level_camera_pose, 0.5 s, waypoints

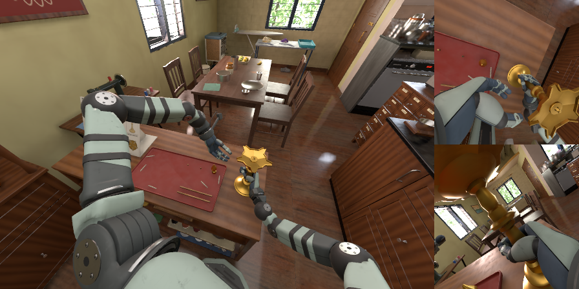R 120 592 400, -74 2 68, 68 -2 74, 0, tips 12 40 102, 17 43 106, 4 37 103, -10 38 102. L 46 480 395, 77 26 -58, 17 -96 -21, 43, tips 13 -12 105, 20 -67 105, 5 -68 105, -8 -34 55. Base. Head 33 46. Camera 1547, 0 72 69, 100 0 0
R530648350426502568568498574000t500500500i500500500m500500500r500500500 L512620349577526442517404479043t500500500i500500500m500500500r500500500 B500500500 E500500

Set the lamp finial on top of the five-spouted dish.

Rt502513493i499485493m500498499 L495625345522568430524427436045t500501500i500499500m500499500r500500499
